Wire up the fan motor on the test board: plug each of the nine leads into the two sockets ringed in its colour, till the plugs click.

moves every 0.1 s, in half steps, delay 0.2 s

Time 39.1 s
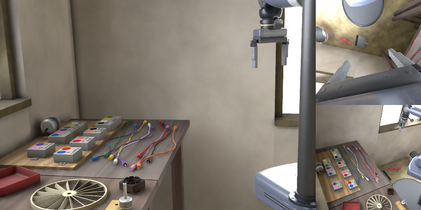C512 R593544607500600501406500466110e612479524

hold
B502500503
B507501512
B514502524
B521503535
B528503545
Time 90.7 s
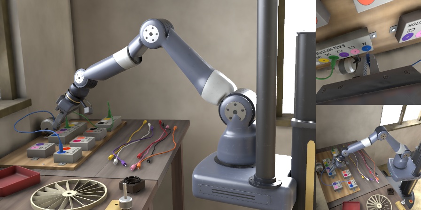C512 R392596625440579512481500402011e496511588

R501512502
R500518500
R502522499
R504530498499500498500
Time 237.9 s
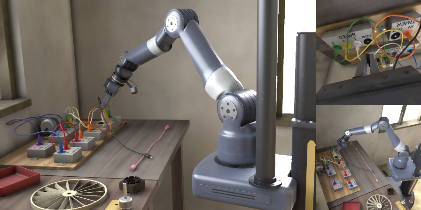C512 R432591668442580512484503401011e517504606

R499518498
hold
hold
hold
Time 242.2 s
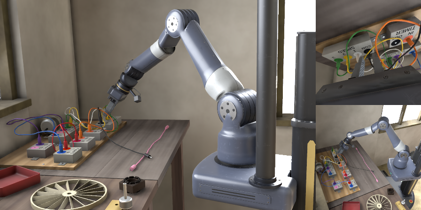C512 R437594666443582510478497402024e519503606

R542472452481514469500
R540484440479512470500
R535496435479512470500
R533502432481512469500
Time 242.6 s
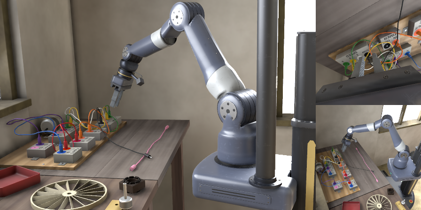C512 R448585657466594502466489407024e522497599

R533504430481512469500
R531504431480512472500
R531506431479514470500
R530508429479514470500
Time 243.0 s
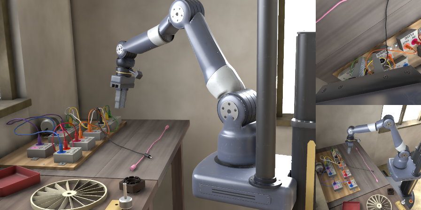C512 R455585642487599490454485412024e521496595

R526510431479512470500
R527510433479512470500
R528512430481512469500
R529512432482512471500
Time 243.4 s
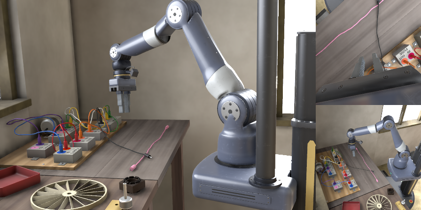C512 R460587629505597477444484419024e518496593

R528512430480512472500
R525514434480514472500
R527518433479514470500
R525520434479512470500
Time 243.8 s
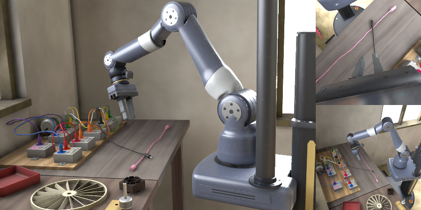C512 R467590612525588461432487428024e513499592

R526526438479512470500
R523534442480512472500
R521538450484512475500
R516540462487510480500
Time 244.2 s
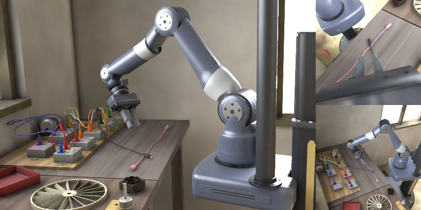C512 R472595599538576447424493436024e508502593

R512536471490506485500
R508524482493504492500
R504512491
R504504498
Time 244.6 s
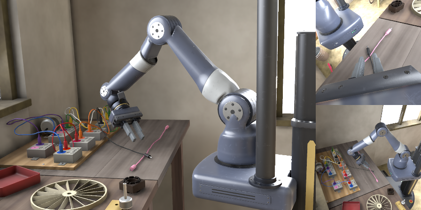C512 R475604590545563437419500442024e502509595

hold
hold
hold
hold
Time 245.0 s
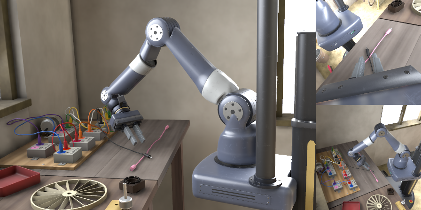C512 R476605589545562436418500442024e501510596

R508502493500500500494
R516508487
R523516479500498500500
R528520471
R526522472
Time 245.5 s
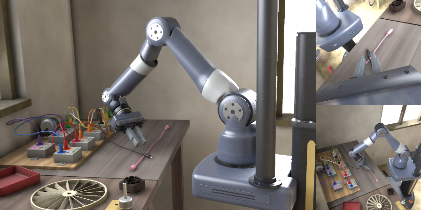C512 R478607587545562436418500442018e501509595

R522522477
R515522485
R507516492
R503512496
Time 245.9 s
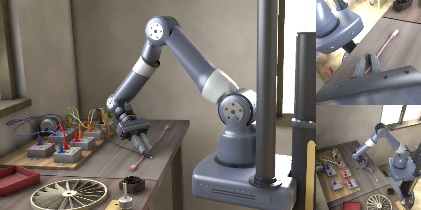C512 R483612582546562436419500442018e501509594

R502508499
hold
hold
hold
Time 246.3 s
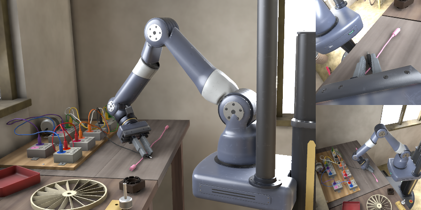C512 R483614581546561436419500442018e500510594

R500502500502500499482
hold
hold
hold
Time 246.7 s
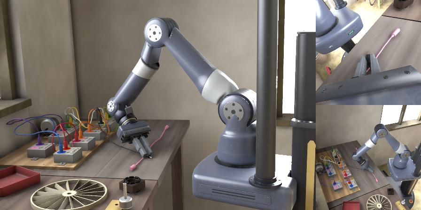C512 R483614581546561436419500442012e500510594

hold
hold
hold
R503494501
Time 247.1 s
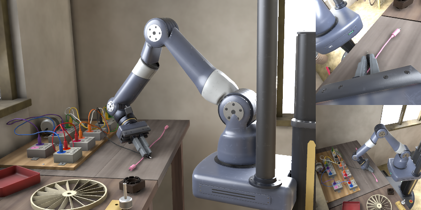C512 R483614581546561436419500442011e500510594

R501482502504498503500
R500462504507496508500
R497442506510494515500
R491428512514490522500
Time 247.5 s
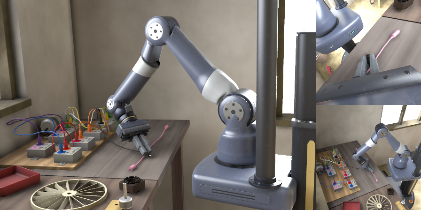C512 R482610581545564438420499441011e502507592

R486422517517488527500
R483424523518486529500
R477428529518486529500
R468440538520488528500
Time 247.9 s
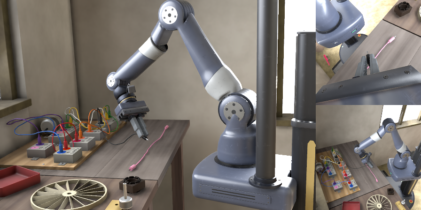C512 R480596584537577449425493434011e512496586

R460448547520486528500
R454458554518486529500
R450466559519488531500
R449476562519488531500
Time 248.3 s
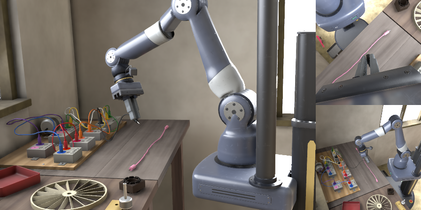C512 R472583593524590464434488426011e523489580

R448482563520486528500
R446486564520486528500
R445490562519488531500
R446492564519488531500
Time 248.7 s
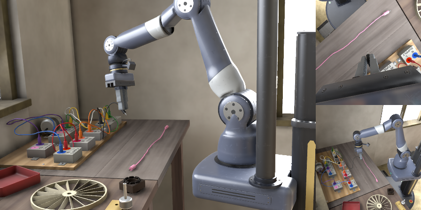C512 R460578607505598479446485417011e525488580

R444494565521488530500
R442498566521486530500
R444500565519486531500
R446504564519488531500
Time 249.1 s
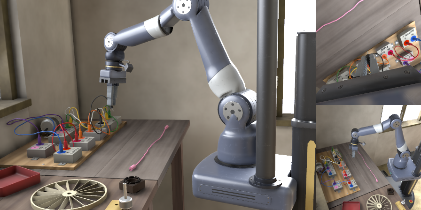C512 R447576621484599493457487411011e524489582

R448512563519488531500
R447526558521486530500
R455538552520486528500
R464554538518488529500
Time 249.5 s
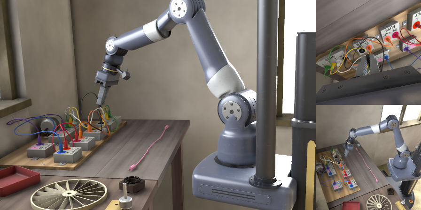C512 R433579637460592505471493405011e520493588

R476564527515488528500
R488562516512492523500
R496552509510494515500
R500536504
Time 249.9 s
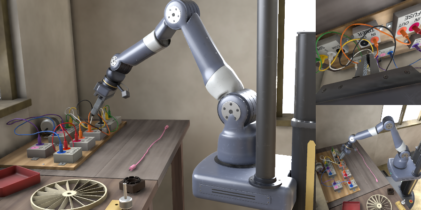C512 R427590643444582511480499402011e517496592

R501520502502500504500
R502508499
hold
hold
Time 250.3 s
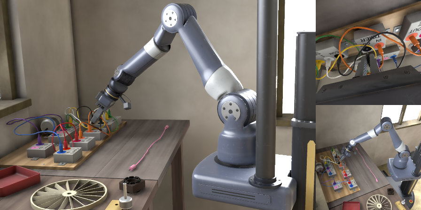C512 R426597644440579513481502402011e515499595

R502500499
R502504499499500498500
R502510499
R502512499
R502516499499500498500
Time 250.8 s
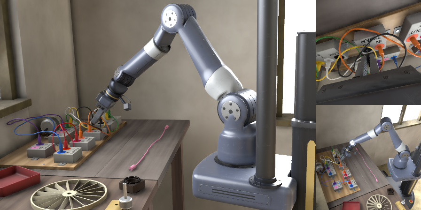C512 R426598644440579513481502402011e514500596

R502522499
R502526499498500496500
R504526498
R504526498498500496500
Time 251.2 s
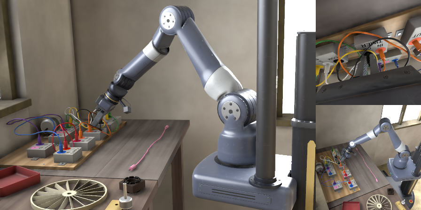C512 R426602644441579513481501402011e513501596

R504528498499500494500
R504530498
R504528498
R504516498497500495500
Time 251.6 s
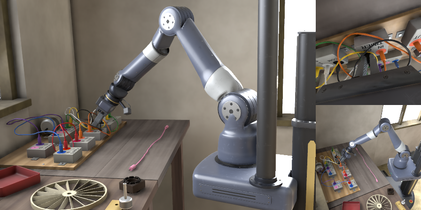C512 R426602644440579513481502402011e512501597

R504504498499500498500
R502498499
R502494499
R502496499
R502498499
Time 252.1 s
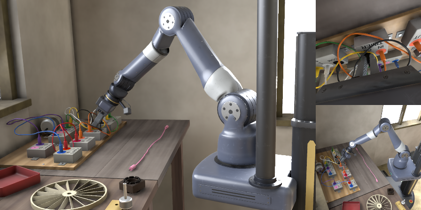C512 R426602644441579513481501402011e513501597

hold
hold
R502498499500500500513
hold
hold
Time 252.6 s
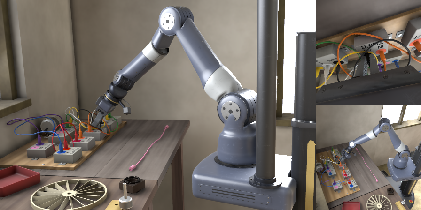C512 R426602644441580513481501402011e512501597

hold
R506496499
R512488498
R520474496502496499500
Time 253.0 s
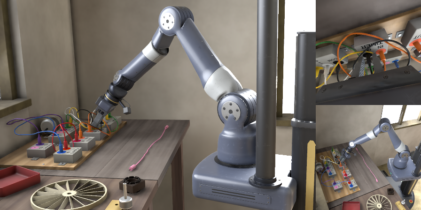C512 R426602644441580513481501402024e512501597

R529462495503494494500
R535454493507490487500
R536452492512484480500
R537456496516480475500
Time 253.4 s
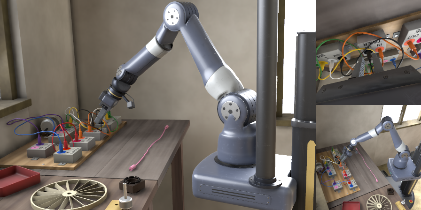C512 R431596643443582512484504401024e516498595

R538462500516478475500
R542468502515478474500
R545476507517478473500
R548484513517478473500
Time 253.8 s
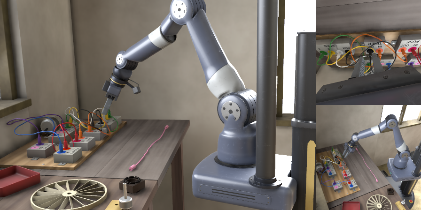C512 R440587642457589515501517401024e522492589

R552492515517478473500
R552498517517478473500
R551502518515478474500
R551502518516478475500
